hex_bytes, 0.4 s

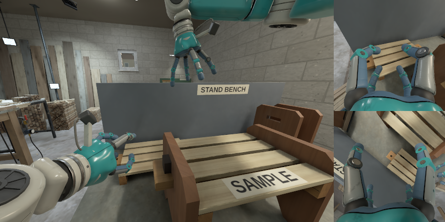R 88 -12 391, 28 96 1, -96 28 -6, 126, tips 0 -73 123, 72 0 123, 0 72 123, -72 0 123. L -124 179 272, 20 27 94, 68 -73 6, 63, tips 0 43 124, 34 0 124, 0 -34 124, -34 0 124. Base. Head -35 15. Camera 328, 0 26 97, 100 0 0

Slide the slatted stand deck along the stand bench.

86E864B1C625872A450008008008008008008008008008008008008007F97FC807800800800B5E8007837E87728007CD80088E7CD88E8007CD800800800800800
